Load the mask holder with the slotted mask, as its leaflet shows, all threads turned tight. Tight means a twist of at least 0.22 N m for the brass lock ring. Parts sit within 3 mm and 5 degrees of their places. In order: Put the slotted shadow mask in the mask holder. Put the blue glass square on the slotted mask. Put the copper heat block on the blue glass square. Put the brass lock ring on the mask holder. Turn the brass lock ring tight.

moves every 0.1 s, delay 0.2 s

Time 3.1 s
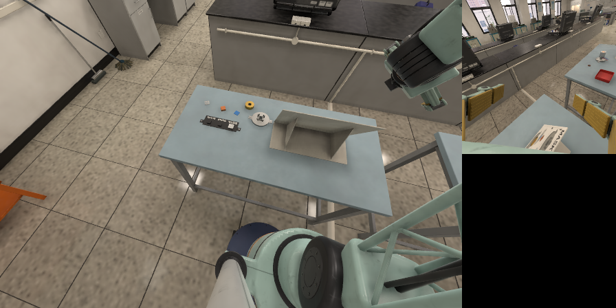C562 R653595373568553550543526414176e575444283

hold
B500497500
B500489500
B500478500
B500466500
B500457500
B500449500
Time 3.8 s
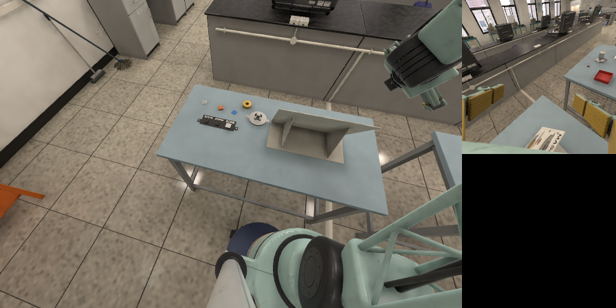C562 R653595373569553550543526413176e574444284

B500444500
B500440501
B500438501
B500438500
B500441500
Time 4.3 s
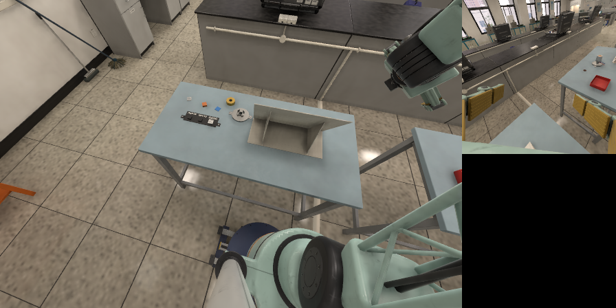C562 R653595373569553550543526414176e572444284

B500446500
B500452500
B500460500
B500469500
B500480500
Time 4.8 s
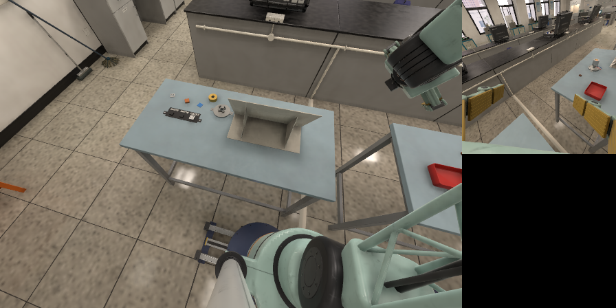C562 R653595373568553550543526414176e573444284

B500491500
hold
hold
hold
hold
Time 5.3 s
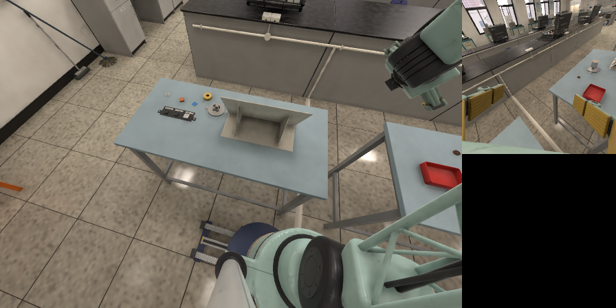C562 R653595373568553550543526414176e576444283

R495501502500499500460
R487503505500498500460
R473506510499497499460
R461508515499495499460
R452510518499493499460
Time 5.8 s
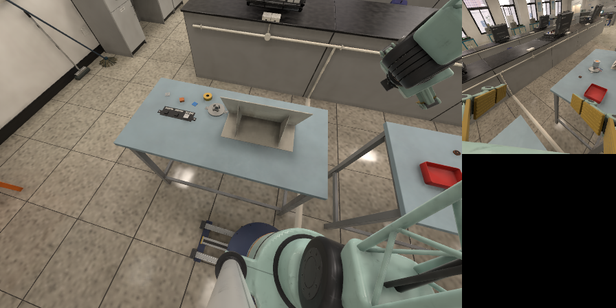C562 R649596375568553551545526414160e574444284

R450511518499493500460
R449511520499492500466
R450511520498492500500
R450511519498492500500
R449511520499492500500
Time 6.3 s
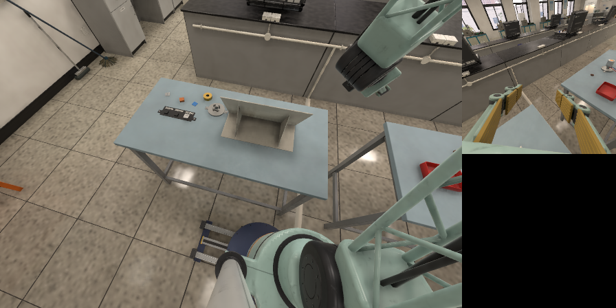C562 R623601384563553557555523419091e565446293

R449511520499492500500
R450511520499492501500
R450511520499492501500
R450510520499491500500
R449510520499491500500
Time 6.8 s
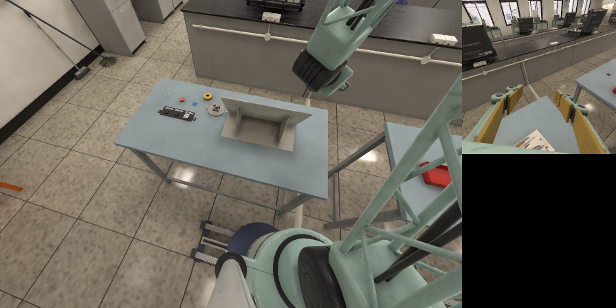C562 R596607395556553563564520426091e551450302

R449511520499492500500
R449511520499492500500
R449511520499491500500
R450510520499491500500
R450511520499492501500
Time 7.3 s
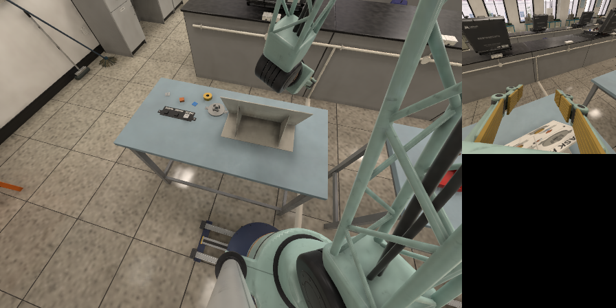C562 R568613405549553569574516435091e537455310

R449511520499492501500
R449510519499491500500
R449510520499491500500
R449511520500491500500
R449511520500491500500
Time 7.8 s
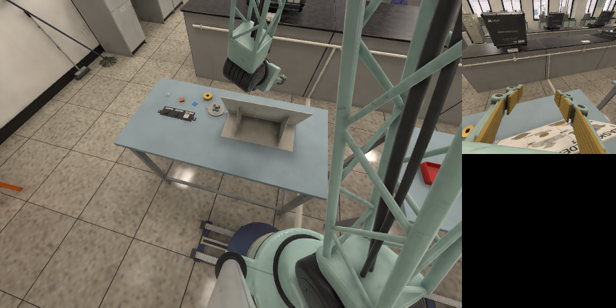C562 R541618415541554574582514445091e522461316

R449510520499492500500
R450510519499492500500
R449510519500491500500
R450511519500491500500
R450510520500491500500
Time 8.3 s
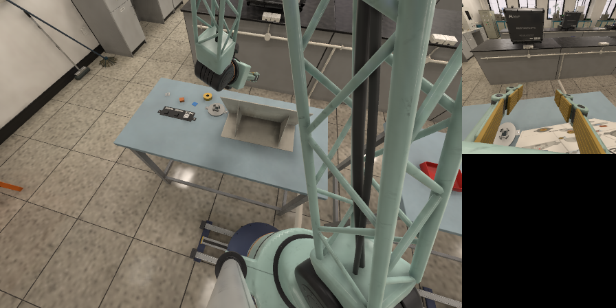C562 R513624426532555577589511455091e508468320

R449511520499491500500
R449511520499491500500
R449511520500491500500
R450510520500492500500
R450510519500492500500
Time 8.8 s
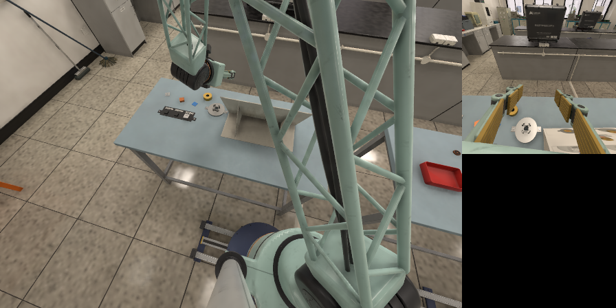C562 R486630436523555580594508467091e495476325

R449510519500491500500
R449511520500491500500
R450511520500491500500
R450511520501491500500
R450511520501491500500
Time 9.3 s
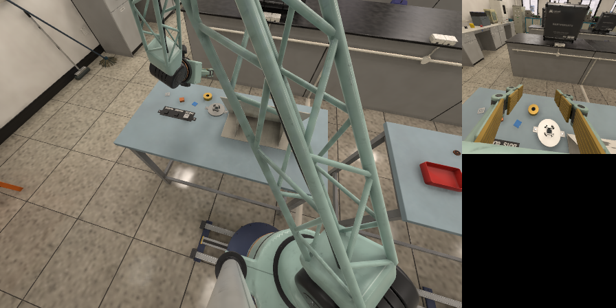C562 R458636446515556582598505479091e483486328

R449511520500491500500
R449511520500491500500
R450511520501491500500
R451512520501491500500
R450512520501491500500
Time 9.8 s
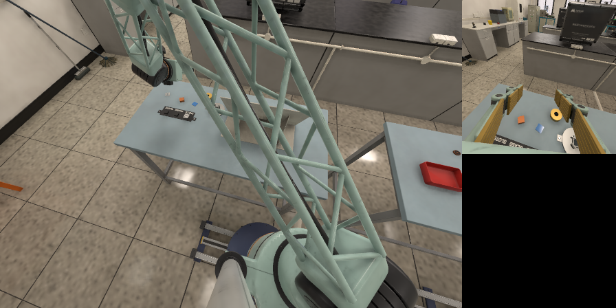C562 R431643456506556583600502492091e472498332

R449512520501491500500
R451513520501491500500
R453514519501491500500
R458516517501492501500
R466516514501493501500
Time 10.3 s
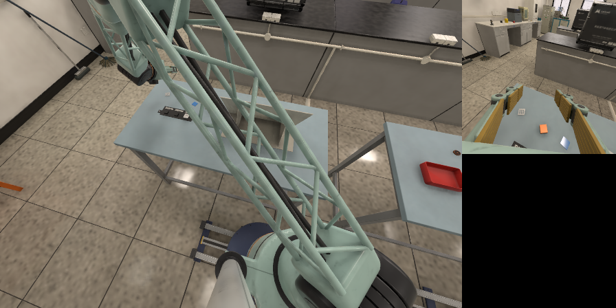C562 R404650466497557582600500504091e461513337

R481512510
R493508505
hold
R501500501501498501500
R501500501
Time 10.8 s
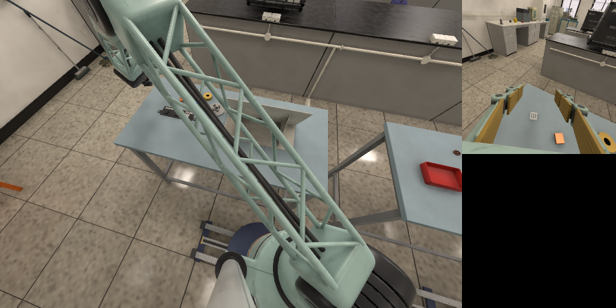C562 R391657471492556582599499511091e455525340

hold
hold
hold
R500505501500500500460
R500513501500500500460
R499526503500500500460
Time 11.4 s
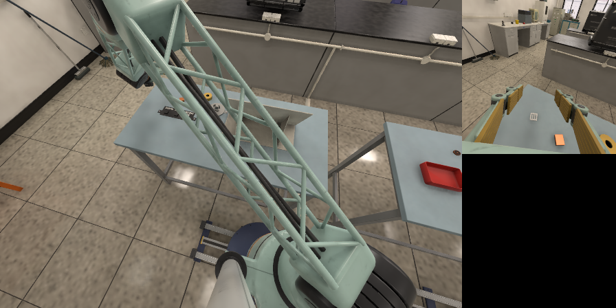C562 R392657471490556582599500512091e456525340

R498537504
R497543505500499500460
R498545504500499500473
R498538503
R498532501
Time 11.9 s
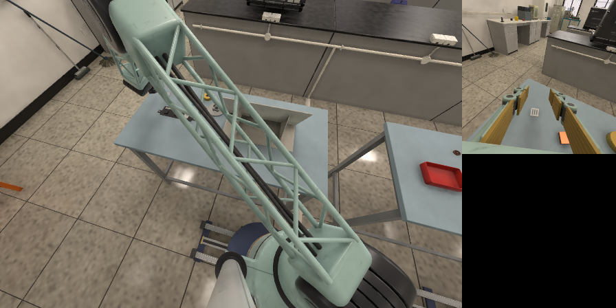C562 R391672473490557582599499512052e453537344

R499521500501499501500
R500514500
R500509501
R500507500
R500505500
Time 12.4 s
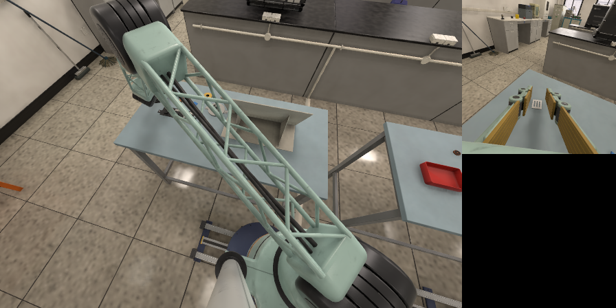C562 R391687474490556582599500512039e450549348

hold
hold
R500503501
R500506503
R500510503
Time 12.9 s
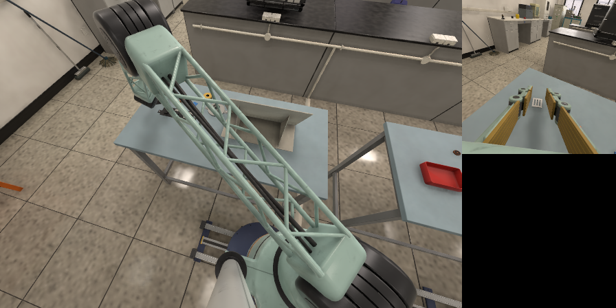C562 R391689474489556582599500513039e450551348

R500512502
R499512501
R499512500
R500508500
R500504500
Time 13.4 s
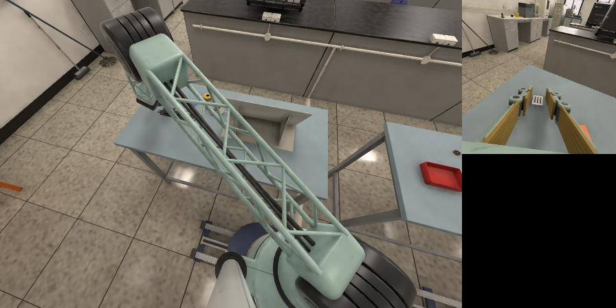C562 R390695475490556582599500513039e449555350

R500501500
hold
hold
R500500500
R500500500500500500485
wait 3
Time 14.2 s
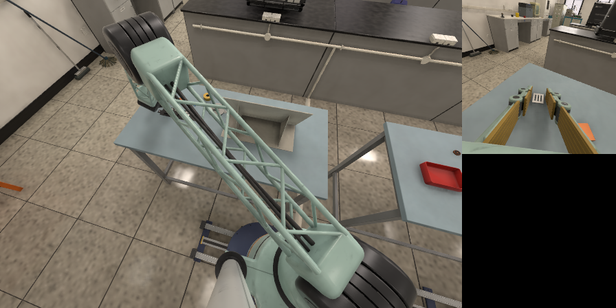C562 R390697475489556582599500513039e449557350

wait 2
R500500500500500500494
R500498500
R501495500
R506485497500501500500
R514475494500502500500
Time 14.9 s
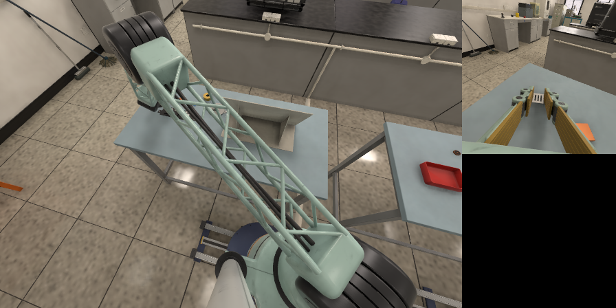C562 R390696475489556582599500513029e449557350

R528473488499504500500
R541478484499506499500
R548484481499507499500
R550487480499509499500
R552490481499509498500
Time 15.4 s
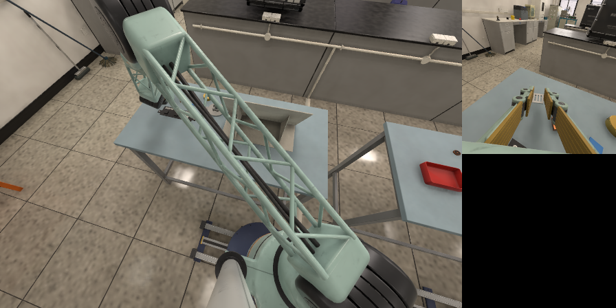C562 R404684469492555583600501508029e453542348

R551491480499509498500
R551492480499509498500
R551494480499510498500
R551494481500510498500
R552495480500509498500
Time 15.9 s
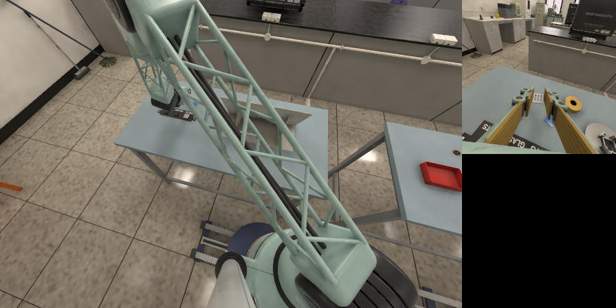C562 R431679458502556583600501496029e461527347

R552496479500509499500
R552498480499510499500
R551499480499510498500
R551500480499509498500
R545505482500508498500
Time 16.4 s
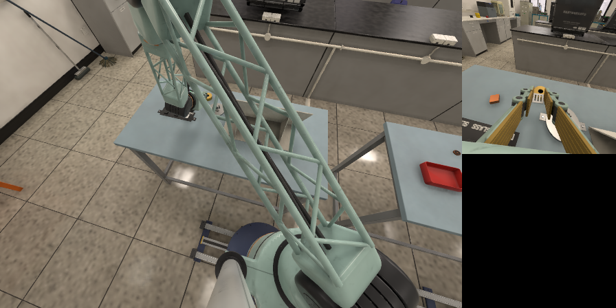C562 R458676447514556582598501483029e469518346

R536510486500507498500
R521511492
R509508497500503499500
R502506499
hold
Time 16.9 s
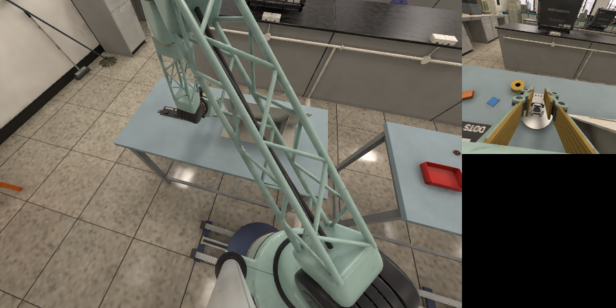C562 R475679439522556580597500474029e473517349

hold
hold
R500506500
R500513500
R500516500500501500500
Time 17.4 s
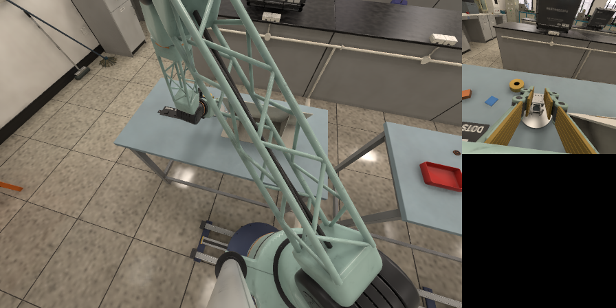C562 R476680439523556580596500473029e472518349

R500515500
R500512499
R500509500
R500507500
R500507500
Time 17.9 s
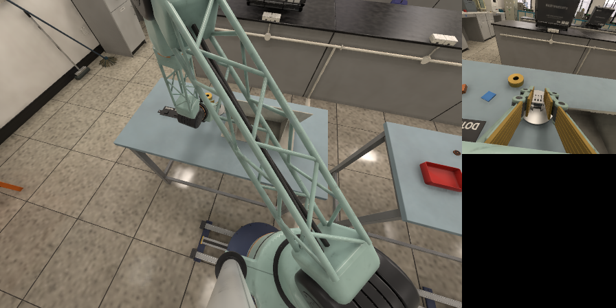C562 R476688439524556580596500472029e470525351

R500506500
R500505500
R500504500
hold
hold
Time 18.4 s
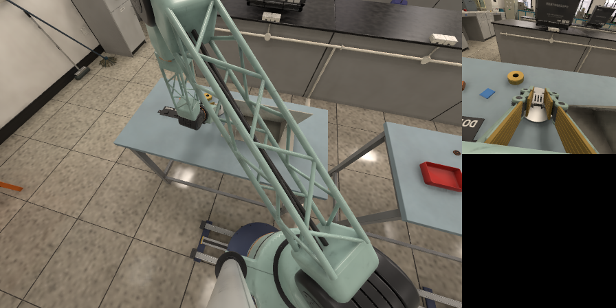C562 R476691439524556579596500472029e469528353

hold
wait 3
R500500501500500500510
hold
hold
hold
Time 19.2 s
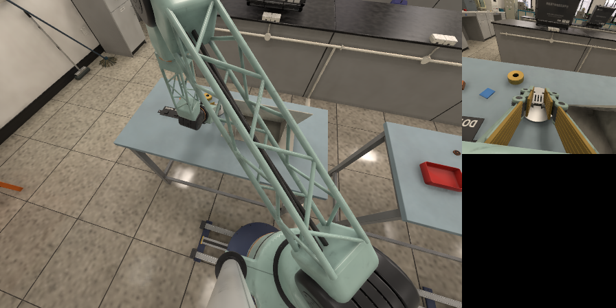C562 R476691439524556579596500472031e469528353

R499499500
R499498500
R500493500
R500487500
R491483503500502500500
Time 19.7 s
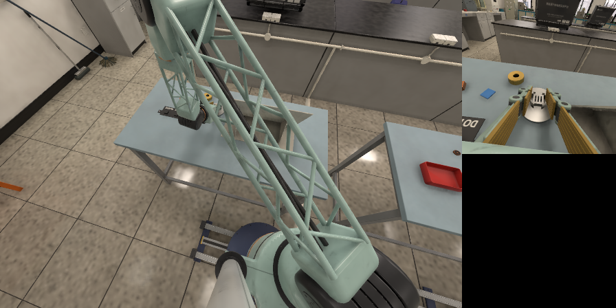C562 R475690439523556579596500472039e469527353

R476484509500506500500
R462488515500510499500
R455496516500512499500
R453503516501512500500
R453508516501511500500
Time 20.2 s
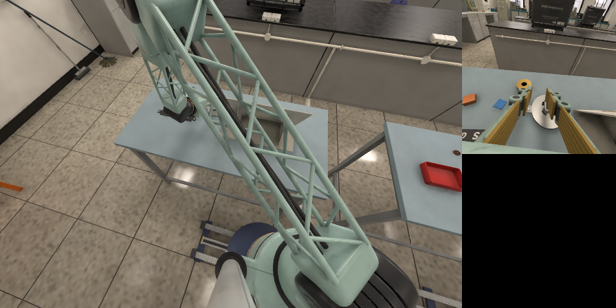C562 R464683444531556577593500462039e465524348

R456510515501509500500
R463512512501507500500
R473512509502505500500
R484511506502502500500
R492510504502500500500
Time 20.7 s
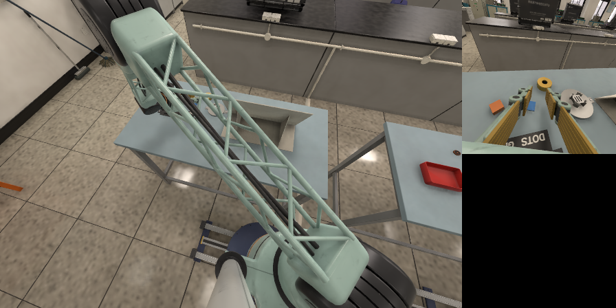C562 R442688451546556569583499445039e450541344

R497507502
R498505501501499501500
R500503500
R500502500
hold
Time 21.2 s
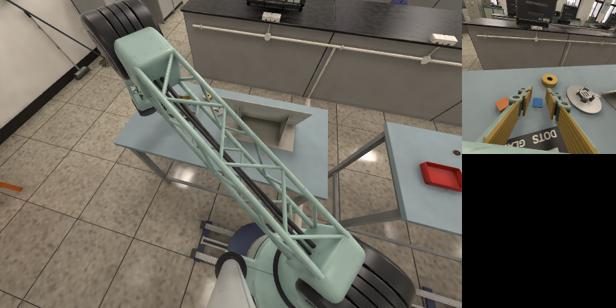C562 R438692453548555569582500443039e446550345

hold
hold
R500503500
R500506500
R501509500
R501510500
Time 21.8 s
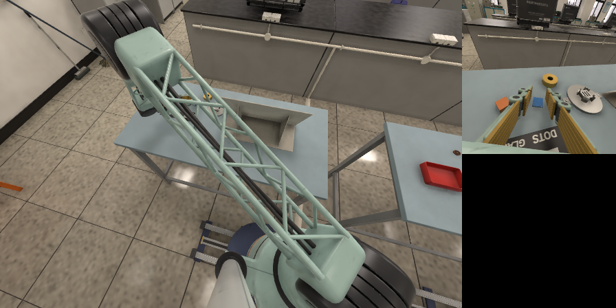C562 R438692453547555569582500443039e446550345

R500508500
R499504500
hold
R500501500
hold
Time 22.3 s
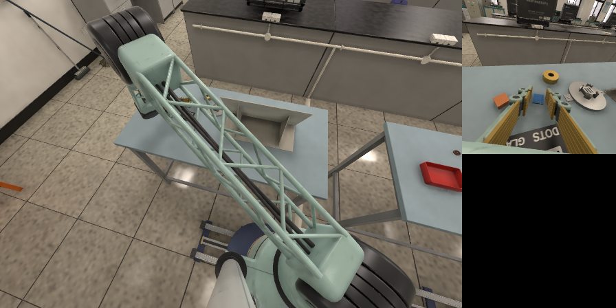C562 R438696453548555569582500443039e445554346

hold
R500500499500500500485
hold
R500500500
hold
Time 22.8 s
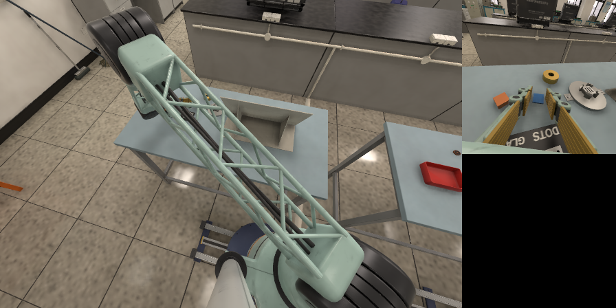C562 R438697453547555569582500443039e445554346

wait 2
R500500500500500500494
R500498500
R501495500
R503484499500499500500
R508474497500498500500
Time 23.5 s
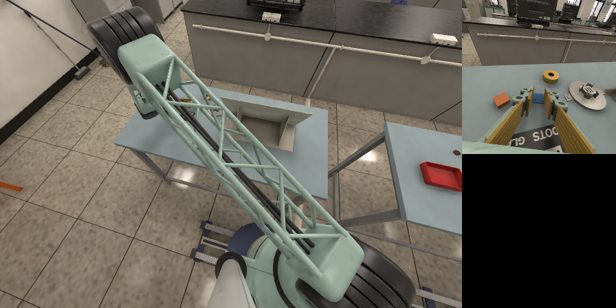C562 R438696453547555569582500443029e445553345

R521470492499495500500
R534474489499492500500
R543481486499491500500
R546486484499490500500
R547492484499490499500
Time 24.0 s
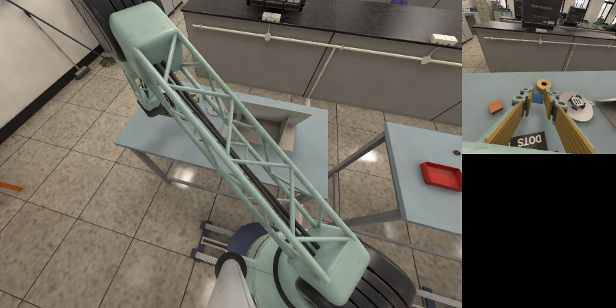C562 R447685450541554573587500451029e452536344

R546496484499491499500
R538501487499493499500
R529505490499495499500
R518508494500497499500
R510509497500498500500
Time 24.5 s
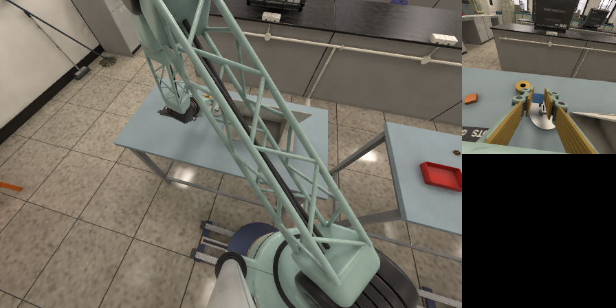C562 R470680441525555580595501470029e468520348

R505508499
R502507500
R500505500
hold
hold
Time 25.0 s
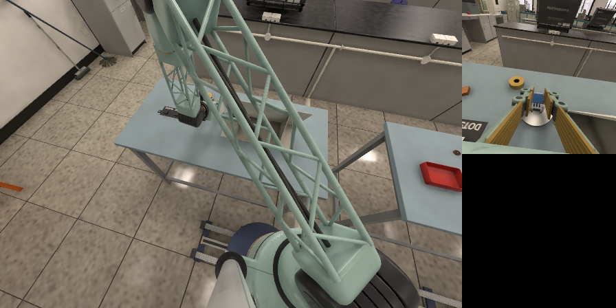C562 R476685439522555580596500473029e471522351

hold
R500503500
R500507499
R500508500
R500507500
R500507500
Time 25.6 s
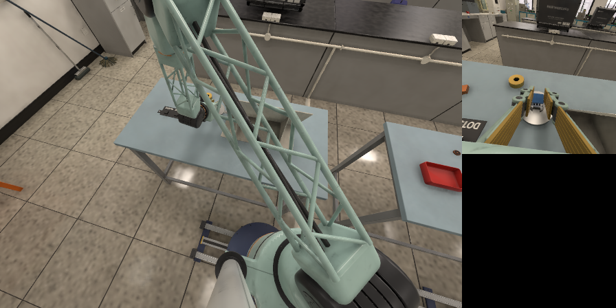C562 R476687439522555580596500473029e470524352

R500506499
R500506499
R500505500
R500504501
R500501500
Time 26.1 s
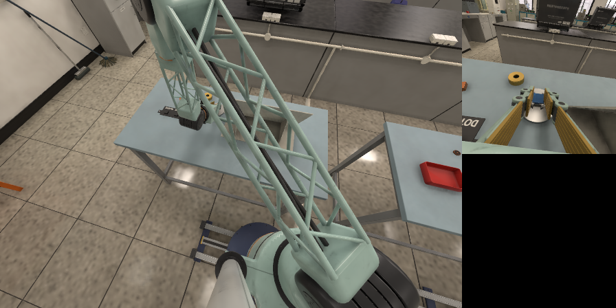C562 R476690439522555580596500473029e469527353

hold
hold
R500500500500500499510
hold
R500500500500500500500
hold
